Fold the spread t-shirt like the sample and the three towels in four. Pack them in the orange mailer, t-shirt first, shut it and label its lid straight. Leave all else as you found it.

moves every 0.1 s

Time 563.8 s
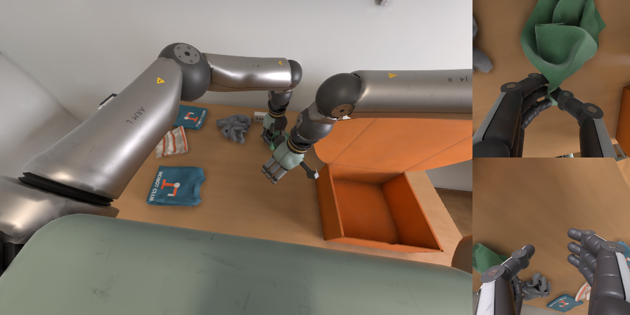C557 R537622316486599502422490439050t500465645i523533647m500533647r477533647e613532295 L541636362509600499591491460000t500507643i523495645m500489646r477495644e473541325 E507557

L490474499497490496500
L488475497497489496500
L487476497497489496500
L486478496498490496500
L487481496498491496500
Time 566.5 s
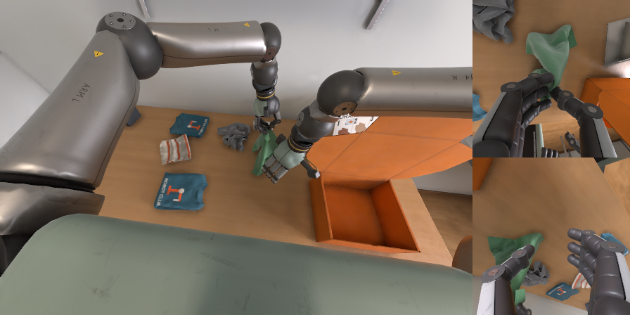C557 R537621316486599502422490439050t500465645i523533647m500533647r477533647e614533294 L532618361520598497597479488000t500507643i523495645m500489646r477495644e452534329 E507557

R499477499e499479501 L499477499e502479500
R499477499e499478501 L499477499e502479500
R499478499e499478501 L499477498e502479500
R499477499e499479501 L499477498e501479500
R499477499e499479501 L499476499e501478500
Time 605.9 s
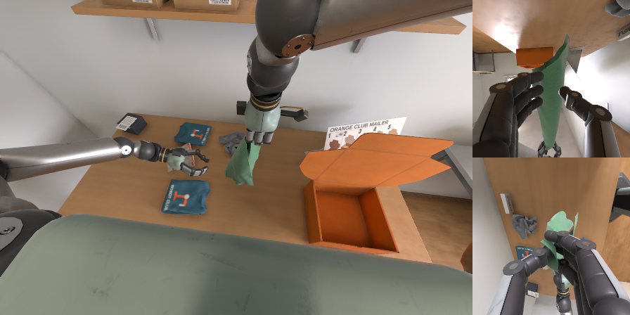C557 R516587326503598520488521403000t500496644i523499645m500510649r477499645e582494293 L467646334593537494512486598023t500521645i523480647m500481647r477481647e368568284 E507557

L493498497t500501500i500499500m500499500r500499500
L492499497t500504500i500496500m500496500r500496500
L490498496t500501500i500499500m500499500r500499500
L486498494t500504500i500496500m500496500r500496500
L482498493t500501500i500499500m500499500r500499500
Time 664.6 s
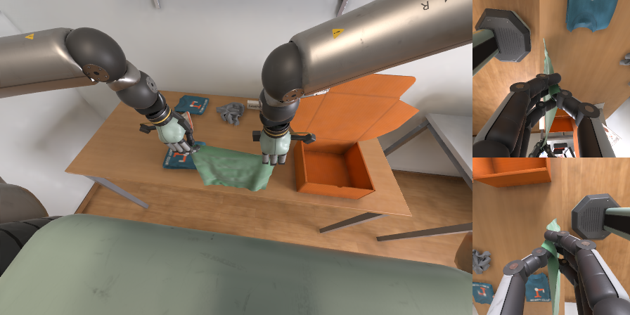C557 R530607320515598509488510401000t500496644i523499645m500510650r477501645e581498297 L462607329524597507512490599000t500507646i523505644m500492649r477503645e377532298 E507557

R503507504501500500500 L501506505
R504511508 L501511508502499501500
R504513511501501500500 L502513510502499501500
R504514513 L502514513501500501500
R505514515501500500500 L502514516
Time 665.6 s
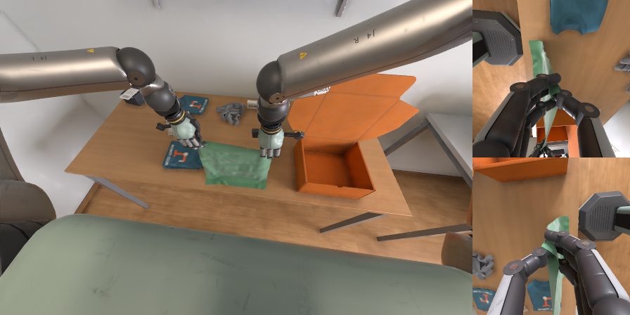C557 R532621336515598510488512401000t500496644i523499645m500510650r477501645e577508304 L464621345523597509513488598000t500507646i523505644m500492649r477503645e383536306 E507557

R505516516 L503515517
R505516515 L502516516
R505516514 L502516515
R505516514 L502516515
R505516515 L502516515
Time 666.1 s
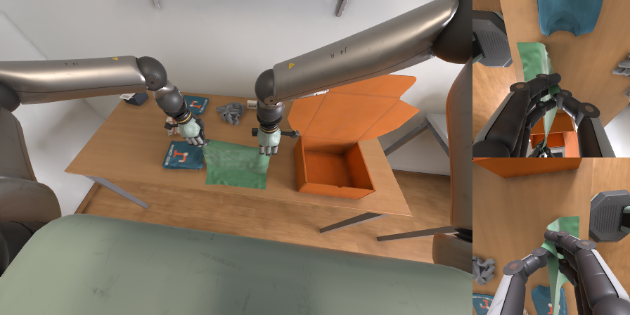C557 R533629344515598510488512401000t500496644i523499645m500510650r477501645e575515308 L465629353523597509513488598000t500507646i523505644m500492649r477503645e387540310 E507557

R505516515 L502516515
R504517515 L502516516
R505517515 L502517515
R505517515 L503517515
R504516515 L503516515
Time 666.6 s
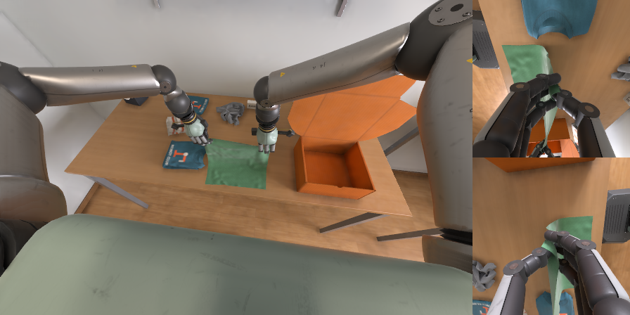C557 R534640354515598510488512401000t500496644i523499645m500510650r477501645e571523311 L467640362523597509513488598000t500507646i523505644m500492649r477503645e392545315 E507557

R504516515e498524507 L502516515
R505516514 L502516515
R505517514 L502516515
R504515513e496519504 L503515513
R503513511e498522504 L502513512
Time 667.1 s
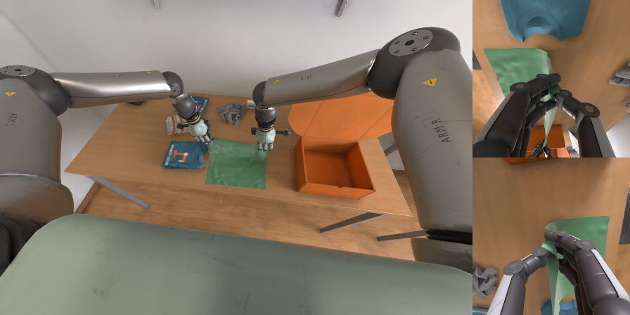C557 R535648362515598510488512401000t500496644i523499645m500510650r477501645e569533314 L468648371523597509513488598000t500507646i523505644m500492649r477503645e398549318 E507557

R504510509e499518503 L501510509
R504507506 L501507506
L501503502
R502501499
hold
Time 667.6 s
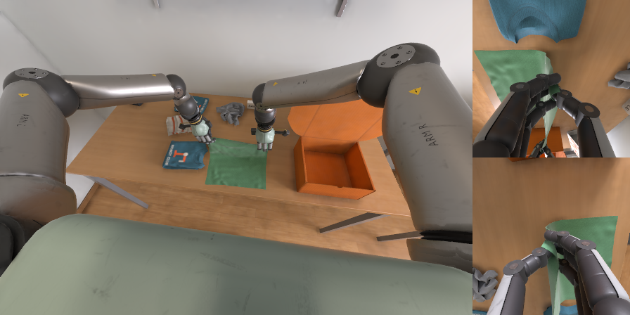C557 R536651365516598510488512402000t500496644i523499645m500510650r477501645e569538315 L468651373523597509513488598000t500507646i523505644m500492649r477503645e401551320 E507557

hold
R502500495 L500501495
R502502491 L500502490501500501500
R502504486501500500500 L499504486
R501506483 L499506482501499501500
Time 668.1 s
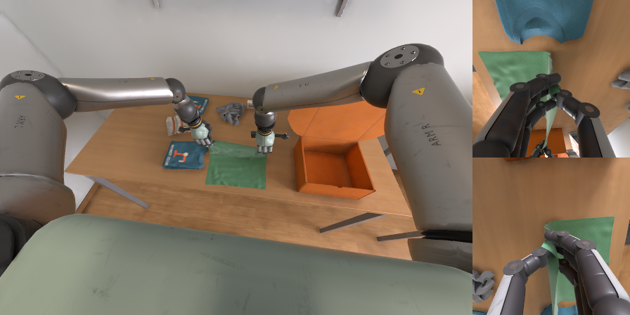C557 R535653361515598511488513402000t500496644i523499645m500510650r477501645e570539314 L468653369522597510513487598000t500507646i523505644m500492649r477503645e399552319 E507557

R501507481501500500500 L499508480501499502500e496500497
R501509480501500500500 L499509479
R501512480501500501500 L499511480501500502500
R500513480501500501500e508514500 L499513480502500502500
R500514480501500501500e511516499 L499513481
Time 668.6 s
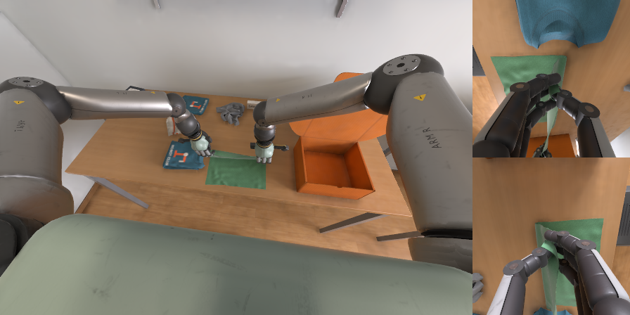C557 R534659351515598513488515402000t500496644i523499645m500510650r477501645e574542314 L467660359519597512513485598000t500507646i523505644m500492649r477503645e396554317 E507557

R501514481501500501500e510516499 L499514481501499502500
R500514481 L499515481501499502500
R500514482501500501500 L500514481
R501516481e507516499 L499516480501500501500
R501515482501500501500e509521497 L499514482
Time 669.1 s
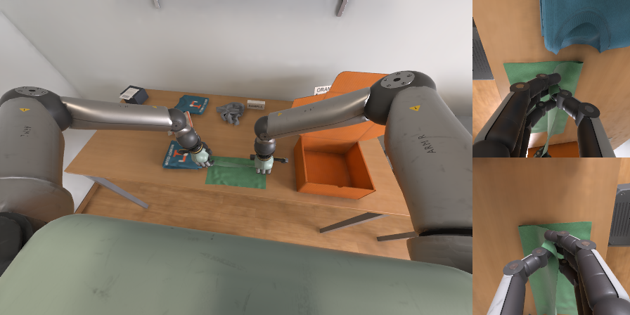C557 R534666343513598514488516402000t500496644i523499645m500510650r477501645e578549314 L466666350517598514512484598000t500507646i523505644m500492649r477503645e394558316 E507557

R500515483502500501500e506519498 L499515483501500501500
R501516483e502514499 L500515484
R501517483e500515499 L499518482501500501500
R500514486 L499515485501499501500
R500515487 L499515486
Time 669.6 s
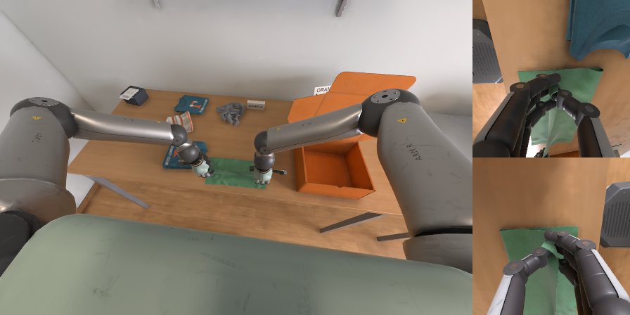C557 R533676334513598516488517402000t500496644i523499645m500510650r477501645e579557313 L466677341515598515512483598000t500507646i523505644m500492649r477504645e394563314 E507557

R501515488 L500514488500500501500
R501512491 L500511490
R501508494 L500507493501500501500
R501503496 L500503496
hold
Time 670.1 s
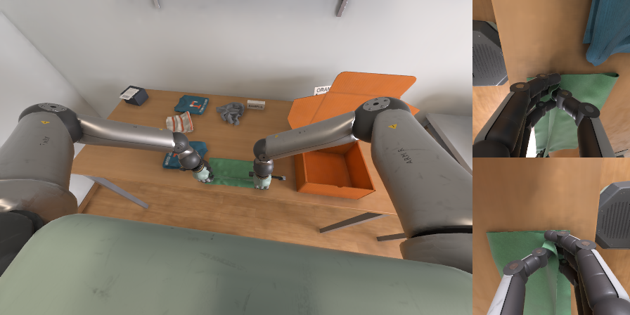C557 R533681331513598516488517402000t500496644i523499645m500510650r477501645e579562313 L465681338514598516512482598000t500507646i523505644m500492649r477504645e394567314 E507557

hold
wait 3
R501499499499500500500 L500499499499500500500
R501500498498500500500t500507497 L500499498497500501500
R501500498497500501500t500503498i500503500m500490495r500501500 L500499498496500501500t500493496i500496501m500509496r500497500
R501499497495500501500t500499500i500504501m500493496r500503501 L501499498496500501500t500495498i500494502m500507497r500495501
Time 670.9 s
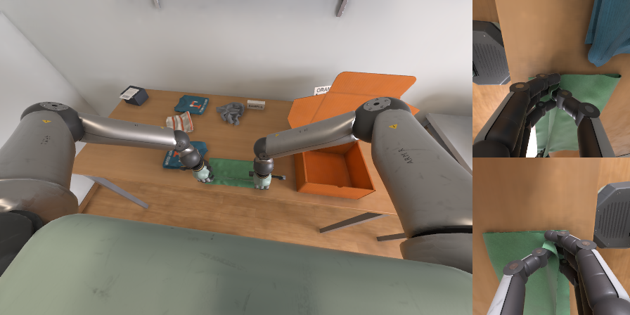C557 R533681330512599512487513402000t500496644i523500644m500510649r477502646e579562313 L465681337514598511513487598000t500507645i523503644m500492649r477503645e395567315 E507557

R501499497494500501500t500493501i500509502m500499497r500508501 L500499497495499501500t500502499i500489502m500501497r500490501
R501499497494500501500t500496502i500505502m500496497r500505501 L500498497494499501500t500499499i500493502m500504497r500493502
R500499496494500501500t500493501i500507501m500499497r500507500 L500498496494500501500t500503500i500493501m500501497r500491502
R500498497494500501500t500495501i500503500m500498498r500503500 L501499496494500501500t500501499i500497500m500503497r500495501
R500498497494500501500t500492500i500506500m500503498r500505500 L501499496494500501500t500505499i500495500m500499497r500495500
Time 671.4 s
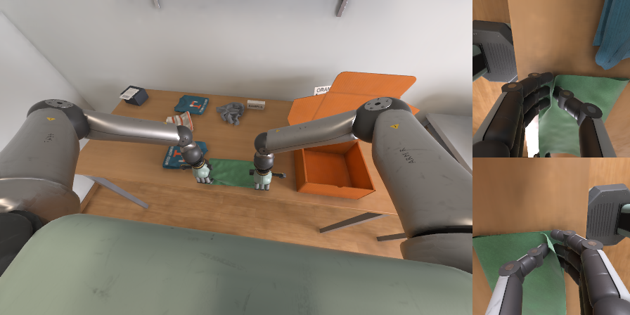C557 R533681329510599500487502401002t500489645i523508646m500508646r477509646e579562313 L465681336512599501512498599000t500509645i523494646m500492646r477492647e398566316 E507557

R500498496494500502500t500498500i500502500m500501500r500501500 L501498497494500502500t500502499i500498500m500501498r500499499
R500499496494500502500t500496500i500505500m500505501r500504500 L500498496494500502500t500506500i500495500m500497499r500497500e511497507
R501499496495500502500t500499500i500503500 L501498495494500502500t500503500m500497501
R500498495495500502500t500496500i500506500m500506501r500506500 L500498495494500502500t500505500i500494500m500493501r500494500
R500498494494500501500t500499500i500502501m500502501r500502501 L500498494494500502500t500502500i500497500m500496501r500497500
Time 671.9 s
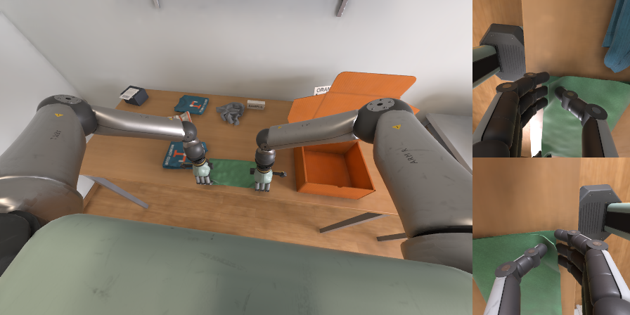C557 R532681327507599491487492401011t500485645i523513646m500513646r477514646e580562313 L465681334509599490512509599008t500514644i523488646m500489646r477489647e402565319 E507557

R500498492493500501500t500496500i500504500m500505500r500504500 L500498492494501502500t500505500i500495500m500494501r500494500
R499498491494500502500t500498500i500501500m500501500r500501500 L500498490494501501500t500502500i500497500m500498500r500497500
R500498491494500502500t500495500i500504500m500505500r500504500 L499498490494500501500t500505500i500494500m500495500r500495500
R500498491494500501500t500499500i500501500m500501500r500501500 L499498490494500502500t500502500i500498500m500498500r500498500
R500499490t500496500i500504500m500504500r500504500 L500499489496500501500t500505500i500495500m500495500r500495500
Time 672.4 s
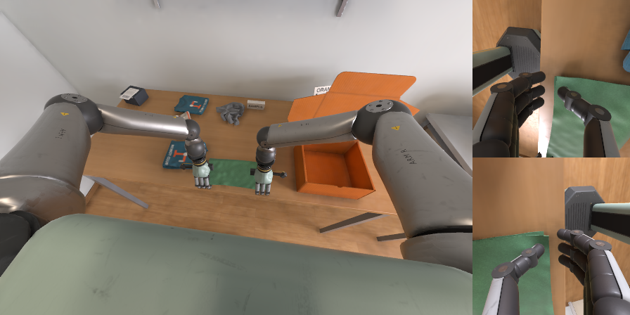C557 R532680322505597478488479403020t500480645i523518647m500518647r477518647e580563312 L464680329506597478512521597019t500519644i523482646m500483646r477482647e405565321 E507557

R499499490498500500500t500499500i500501500m500501500r500501500 L500499488498500500500t500502500i500498500m500498500r500498500
R499499490498500500500t500496500i500505500m500504500r500504500 L499499489498500500500t500505500i500495500m500495500r500495500
R499499490498500501500t500499500i500501500m500501500r500501500 L499498490t500502500i500498500m500498500r500498500
R500498491t500496500i500504500m500504500r500504500 L499498491t500505500i500495500m500495500r500495500
R500497493500500500500t500499500i500501500m500501500r500501500 L500497492t500502500i500498500m500498500r500498500
